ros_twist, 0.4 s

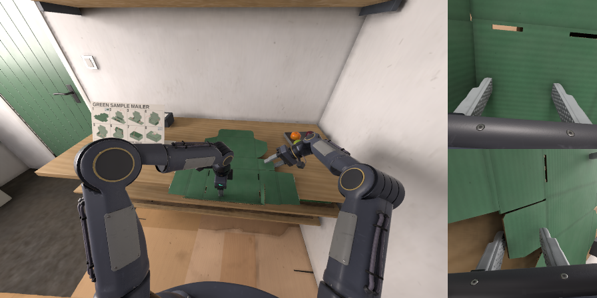R 643 -165 884, 9 70 -70, -10 71 70, 45. L 495 67 866, 19 0 -98, 98 1 19, 80. Base. Camera 58 21 1415, 79 7 -61, 10 -100 1

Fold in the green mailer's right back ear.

right_twist: {linear: {x: 0.005, y: 0.032, z: 0.035}, angular: {x: -0.46, y: 0.06, z: -0.07}}
right_gripper: {position: 0.032}
left_twist: {linear: {x: 0.002, y: 0.000, z: -0.001}, angular: {x: 0.00, y: 0.21, z: 0.00}}
left_gripper: {position: 0.080}
cmd_vel: {linear: {x: 0.000, y: 0.000}, angular: {z: 0.000}}
